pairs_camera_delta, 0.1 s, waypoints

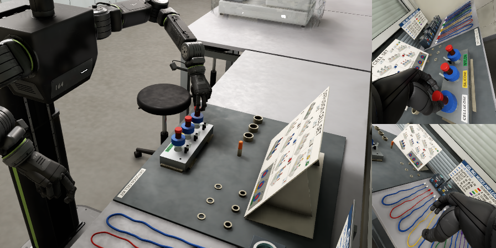R -288 156 811, -2 84 54, 99 11 -12, 42, tips 13 12 105, 20 66 105, 5 67 105, -8 33 55, -18 33 50. L 42 -64 1341, -2 84 54, -34 -52 78, 22, tips 12 -21 104, 20 -55 104, 3 -56 105, -9 -35 47, -18 -35 43. Base. Camera 1602, 3 -84 -54

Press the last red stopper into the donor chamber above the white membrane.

R: position x=+0 y=+0 z=+0 grip=+1 thumb thumb_x=+0 thumb_y=+1 thumb_z=+0 index index_x=+0 index_y=+0 index_z=+0 middle middle_x=+0 middle_y=+0 middle_z=+0 ring ring_x=+0 ring_y=+0 ring_z=-1 little little_x=+0 little_y=+0 little_z=+0 | L: position x=+51 y=+6 z=-44 rotation rx=-0.1 ry=-0.7 rz=-0.5 grip=+19 thumb thumb_x=+0 thumb_y=+9 thumb_z=+0 index index_x=+0 index_y=-11 index_z=+1 middle middle_x=+1 middle_y=-10 middle_z=+0 ring ring_x=+0 ring_y=+1 ring_z=+5 little little_x=+0 little_y=+2 little_z=+4 | base forward=+0 left=+0 turn_left=+0.0
